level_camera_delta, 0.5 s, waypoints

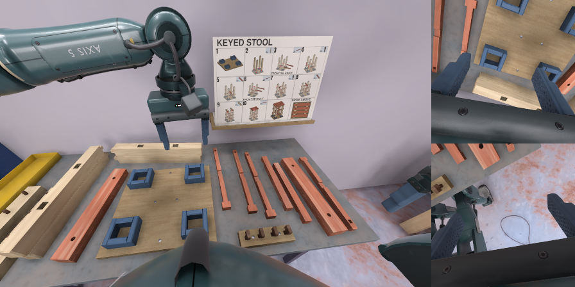R 410 280 130, 0 100 -1, 99 0 -13, 110. L -72 226 271, -1 100 0, -98 -1 -22, 82. Base. Head -6 41. Camera 534, 0 65 76, 100 0 0

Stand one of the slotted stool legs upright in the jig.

R500500500 L426547585500437502480 B500500500
